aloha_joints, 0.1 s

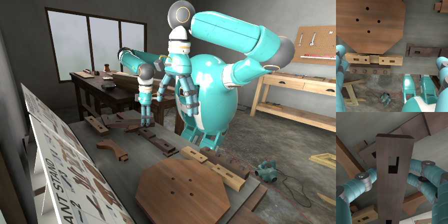R joints 118 38 -85 99 97 -80 21, 457 14 908, 4 0 -100, 44 90 2, 38, tips 0 -27 144, 12 29 146, -12 26 146. L joints 123 76 -78 87 -71 103 -49, 524 283 1087, 0 -1 -100, 1 -100 1, 126, tips 0 75 145, 12 -74 147, -12 -74 147. Torso joints 422. Base. Camera 870 629 1248, -63 -69 -36, -75 66 5
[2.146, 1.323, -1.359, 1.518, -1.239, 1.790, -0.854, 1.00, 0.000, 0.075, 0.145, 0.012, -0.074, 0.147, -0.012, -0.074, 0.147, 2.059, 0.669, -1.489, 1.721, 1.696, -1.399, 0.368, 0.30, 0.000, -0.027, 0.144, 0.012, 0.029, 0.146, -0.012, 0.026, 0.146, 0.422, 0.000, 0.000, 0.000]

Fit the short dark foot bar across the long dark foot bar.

[2.150, 1.325, -1.357, 1.519, -1.239, 1.793, -0.853, 1.00, 0.000, 0.075, 0.145, 0.012, -0.074, 0.147, -0.012, -0.074, 0.147, 2.077, 0.564, -1.483, 1.788, 1.668, -1.390, 0.306, 0.18, 0.000, 0.004, 0.131, 0.012, 0.001, 0.136, -0.012, 0.001, 0.136, 0.421, 0.000, 0.000, 0.000]
